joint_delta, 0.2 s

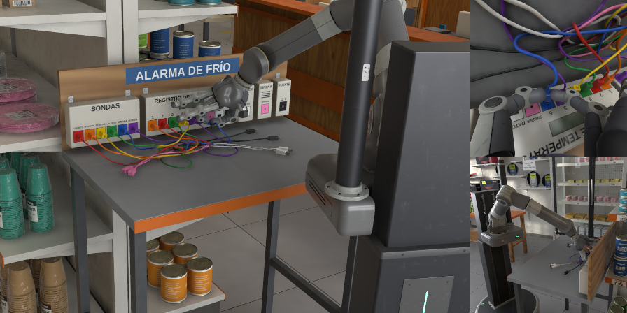R joints 17 54 51 95 -51 22 -64, 712 316 54, 35 49 -80, -36 86 36, 6, tips 0 -17 157, 30 126 155, 0 13 160, -30 124 157. Torso joints 728. Camera -1175 636 687, 91 -20 -36, -20 -98 4

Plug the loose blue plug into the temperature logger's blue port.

R499500500498500500500494t500522486i500501500m500465473r500502498
